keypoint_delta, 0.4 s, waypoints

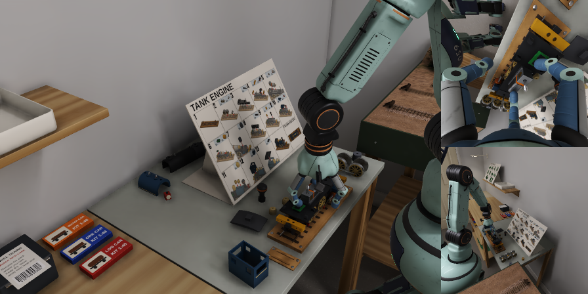R 211 645 819, 7 99 13, -79 -2 61, 81, tips 0 -49 147, 40 23 145, -44 24 145. Base. Camera 744, -2 52 85, 100 3 0

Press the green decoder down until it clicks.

R499513502511496495503503501i508504504m504501502 B500500500
